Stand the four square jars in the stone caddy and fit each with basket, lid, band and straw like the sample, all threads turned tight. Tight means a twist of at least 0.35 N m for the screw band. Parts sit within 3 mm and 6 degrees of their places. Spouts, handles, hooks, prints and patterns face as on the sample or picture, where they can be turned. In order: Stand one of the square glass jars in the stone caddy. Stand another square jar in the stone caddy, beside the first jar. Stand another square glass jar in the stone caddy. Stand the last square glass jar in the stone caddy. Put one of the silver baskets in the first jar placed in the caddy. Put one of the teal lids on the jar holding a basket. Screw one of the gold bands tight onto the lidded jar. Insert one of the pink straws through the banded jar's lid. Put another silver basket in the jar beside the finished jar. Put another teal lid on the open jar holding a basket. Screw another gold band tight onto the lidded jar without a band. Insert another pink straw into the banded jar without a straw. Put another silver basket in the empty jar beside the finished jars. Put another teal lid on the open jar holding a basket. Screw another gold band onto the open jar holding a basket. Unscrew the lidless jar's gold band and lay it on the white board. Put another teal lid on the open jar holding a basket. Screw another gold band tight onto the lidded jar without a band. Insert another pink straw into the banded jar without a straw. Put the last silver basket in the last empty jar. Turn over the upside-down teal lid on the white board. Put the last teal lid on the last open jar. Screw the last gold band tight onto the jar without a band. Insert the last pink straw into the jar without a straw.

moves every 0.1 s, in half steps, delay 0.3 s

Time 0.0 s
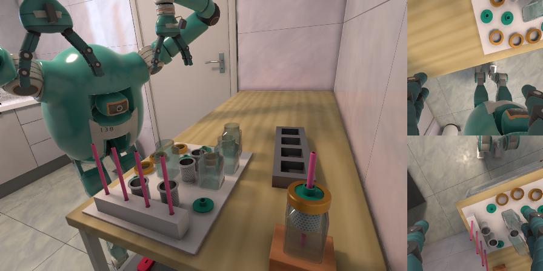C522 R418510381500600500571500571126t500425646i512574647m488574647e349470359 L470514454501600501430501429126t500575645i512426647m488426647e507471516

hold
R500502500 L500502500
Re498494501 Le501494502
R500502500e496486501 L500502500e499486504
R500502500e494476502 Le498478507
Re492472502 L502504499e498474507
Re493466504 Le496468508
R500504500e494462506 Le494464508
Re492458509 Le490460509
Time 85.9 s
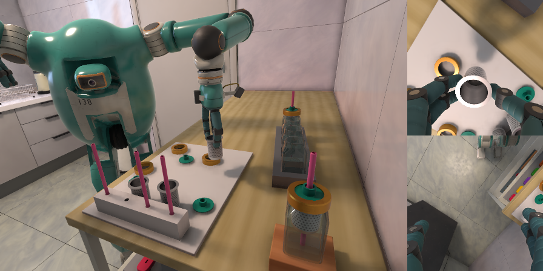C522 R371510373500600500597500524126t500425646i512574647m488574647e300448398 L505556389499600502520502402033t500525645i512475647m488476647e530485459

L605460544503484501500
L605462546502484499500
L605466546502484499500
L605470546502484499500
L595482541502484499500
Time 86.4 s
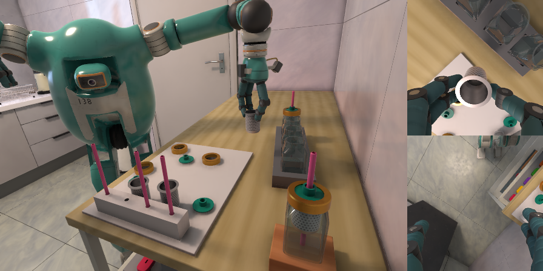C522 R371510373500600500597500524126t500425646i512574647m488574647e301447398 L533544401498600503535504406033t500525645i512475647m488476647e533478474

L583496534502488499500
L559512525500492500500
L534522514500496500500
L515516506
L504506501
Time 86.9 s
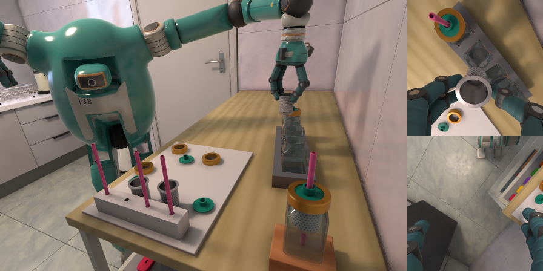C522 R371510373500600500597500524126t500425646i512574647m488574647e301447398 L558539411496600504547505412033t500525645i512475647m488476647e533477479

L500500500
hold
hold
L500506500
L500510500
L500512500
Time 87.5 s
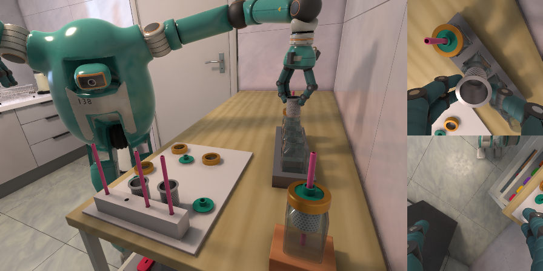C522 R371510373500600500597500524126t500425646i512574647m488574647e301447398 L561542413496600504548505412033t500525645i512475647m488476647e533478478

L500514500
L500520500
L500524500
L499528498
L499530498
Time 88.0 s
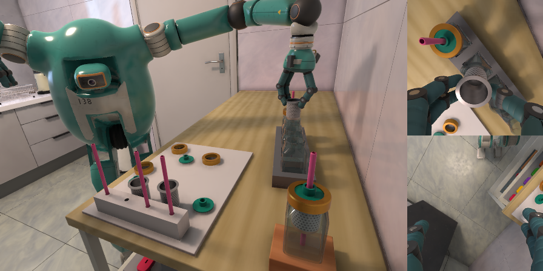C522 R371510373500600500597500524126t500425646i512574647m488574647e301447398 L561545413496600504548505412033t500525645i512475647m488476647e533479478

L500526500
L500518500
L500512500
L500508500
hold
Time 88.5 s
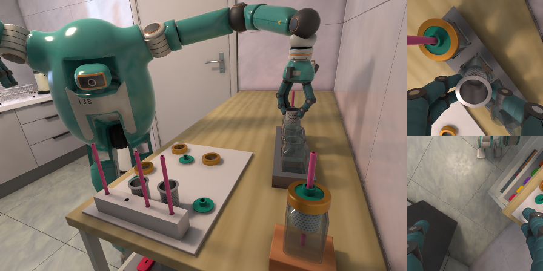C522 R371510373500600500597500524126t500425646i512574647m488574647e301447398 L561552412496600504548505412033t500525645i512475647m488476647e534481477

hold
hold
L500502500t500497499i500502499m500503499
Lt500499500i500501500m500501500
L500504500t500501500i500498500m500498500
L500506500t500503500i500497500m500497500
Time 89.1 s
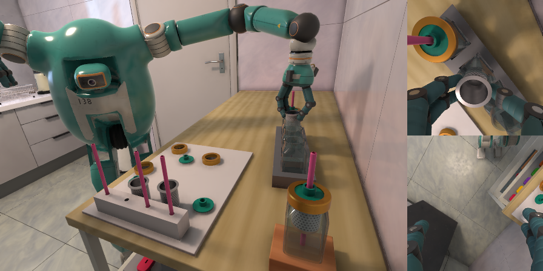C522 R371510373500600500597500524126t500425646i512574647m488574647e301447398 L561554412496600504548505412033t500525645i512475647m488476647e534481477

L500506500503500501500t500504500i500496500m500496500
L496502501t500507500i500494500m500493500
L481490500500504500500t500508501
L461478496500508500500t500508501m500496500
L428484492499518498500t500504501m500499500
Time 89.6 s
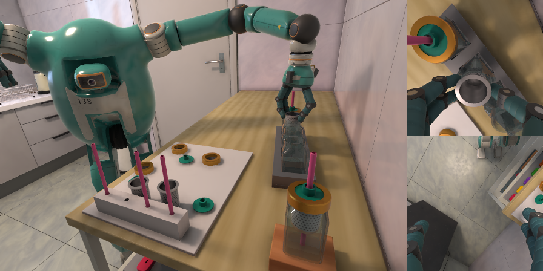C522 R371510373500600500597500524126t500425646i512574647m488574647e301447398 L561555413496600505548506413041t500529645i512471647m488471647e534482477

L400502490497528499500t500499500
L386518491498536501500e499484509
L379526489498538501500e499494496
L376528488498538501500
L374530488498538501500
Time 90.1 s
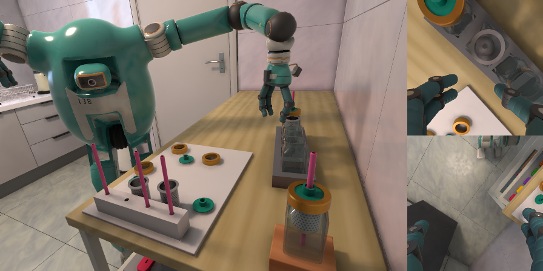C522 R371510373500600500597500524126t500425646i512574647m488574647e301448398 L540554411498600504530504405050t500534646i512468647m488468647e533478480

L377534490498538501500
L377536490498538501500
L379536489498536501500
L381536488498536501500e492534435
L391536489499534503500e487534433
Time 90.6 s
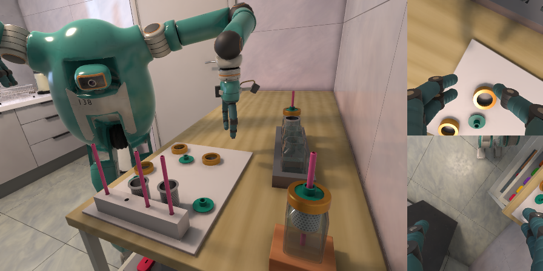C522 R371510373500600500597500524126t500425646i512574647m488574647e300448398 L507562408500600502494502400049t500534646i512468647m488468647e533483473

L405534491499530503500
L429530494498520501500
L453526496498512501500
L477514499500506500500
L494504500
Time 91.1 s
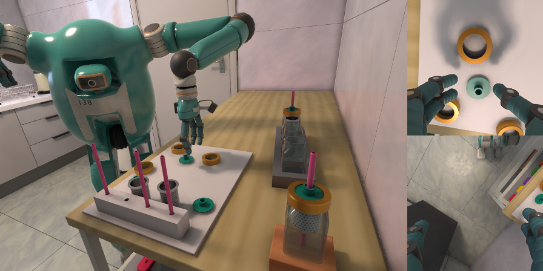C522 R371510373500600500597500524126t500425646i512574647m488574647e300448398 L480571405501600501467501406049t500534646i512468647m488468647e530492456

hold
hold
L500508500t500496500i500504500m500505500
L500514500t500495500i500505500m500506500
L500512500t500495500i500505500
L499506498t500495500i500505500m500506500
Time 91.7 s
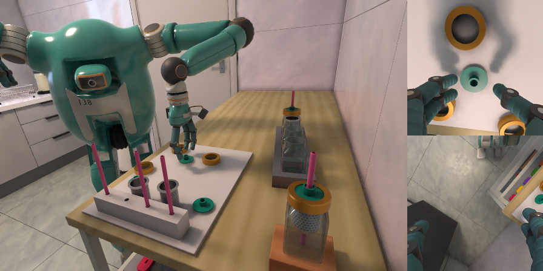C522 R371510373500600500597500524126t500425646i512574647m488574647e300448398 L477573405501600501464501407049t500534646i512468647m488468647e529494454

L500506500t500495500i500505500m500506500
L500508500t500495500i500505500m500506500
L500506500t500495500i500505500m500506500
L500506500t500495500i500505500m500506500
L502506499t500495500i500505500m500506500
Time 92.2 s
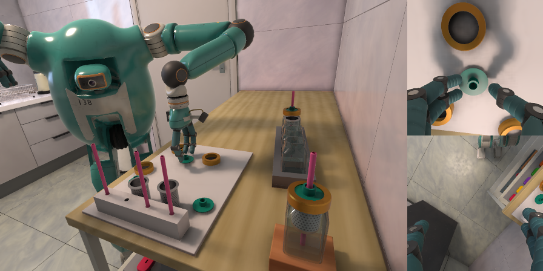C522 R371510373500600500597500524126t500425646i512574647m488574647e300448398 L477576405501600501464501407033t500526646i512476647m488477647e529496453

Lt500495500i500505500m500506500
L500502500t500495500i500505500m500506500
Lt500495500i500505500m500506500
Lt500495500i500505500m500506500
Lt500497500i500505500m500506500
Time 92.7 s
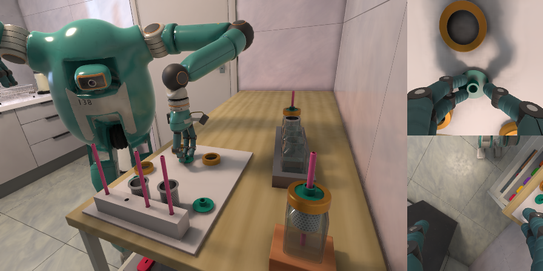C522 R371510373500600500597500524126t500425646i512574647m488574647e300448398 L478577405501600501464501407017t500518646i512483647m488485647e529497453

Lt500500499i500505500m500501500
Lt500501499i500505500m500500499
Li500505500
Li500506500
Lt500497499i500501499m500503499
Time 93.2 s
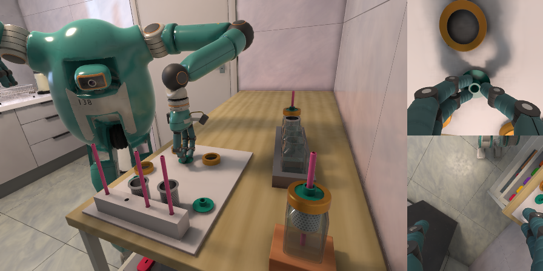C522 R371510373500600500597500524126t500425646i512574647m488574647e300448398 L477577405501600501464501407009t500516646i512490647m488490647e529497453

Lt500493497i500502498m500506498
Lt500493498m500505499
hold
Lt500495499
hold
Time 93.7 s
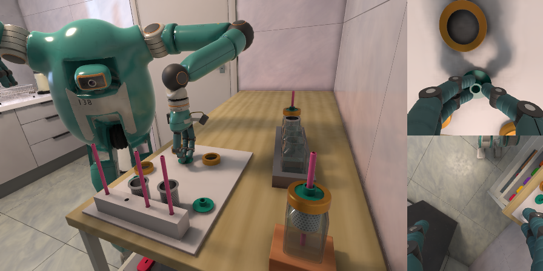C522 R371510373500600500597500524126t500425646i512574647m488574647e300448398 L477577405501600501464501407008t500516645i512492646m488491646e529497453

L503498501
L507480502
L517462501
L543448503500498500500
L571444506500494500500
L594446510500494500500
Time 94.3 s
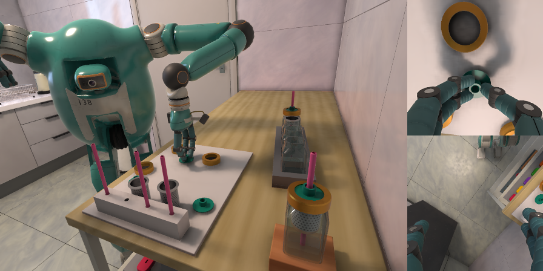C522 R371510373500600500597500524126t500425646i512574647m488574647e300448398 L479575405501600501464501407007t500515645i512492646m488491647e530494455

L604454510501494502500
L609458511501492502500
L613462510500492500500
L613466512499494498500
L613468512499494498500
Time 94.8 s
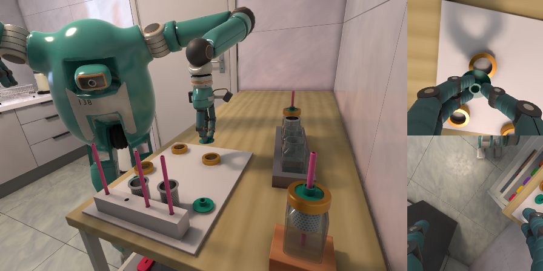C522 R371510373500600500597500524126t500425646i512574647m488574647e300448398 L500561407499600501469501405007t500515645i512491646m488491647e533482473

L615468511500494500500
L615470511500494500500
L613472512502494499500
L611476512501492497500e498494501
L602484509499494498500m500505497e499496492
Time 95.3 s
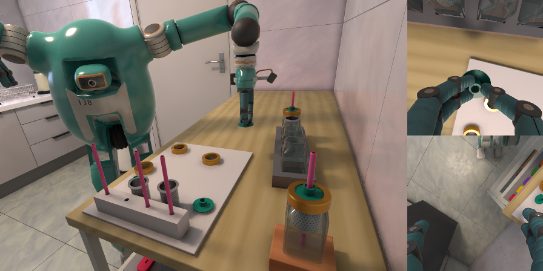C522 R371510373500600500597500524126t500425646i512574647m488574647e300448398 L531552410499600500475500403007t500515645i512491646m488491647e533477483

L588492507499496498500
L563508505500496500500
L539518504
L520514502
hold
